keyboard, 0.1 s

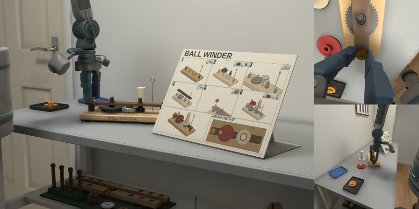R -251 286 1753, 1 100 0, -48 0 -88, 27. Base. Camera 367, 0 18 98, 100 1 0

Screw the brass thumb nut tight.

> a2 w2 e12 x12
